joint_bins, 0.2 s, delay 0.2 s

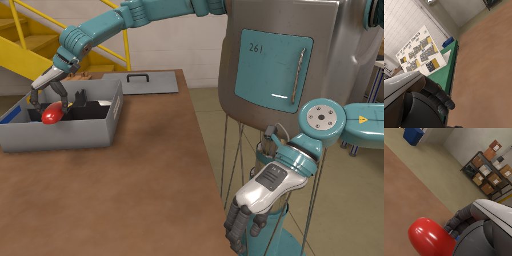R joints 66 68 -75 90 45 -62 69, 529 -481 168, 0 -1 -100, 82 -57 0, 43, tips 15 16 124, 21 75 125, 4 74 125. L joints 59 53 -84 119 18 -62 73, 472 191 132, 14 -2 -99, -98 14 -14, 30, tips 15 -24 124, 21 -69 125, 4 -69 125. Torso joints 397. Base. Camera 758 344 510, -62 -62 -48, -70 71 0

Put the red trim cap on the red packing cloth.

119 149 127 142 130 140 130 76 128 128 128 128 128 128 128 128 128 128 128 128 128 128 128 128 80 128 128 128 128 128 128 128 128 128 128 128 128 128
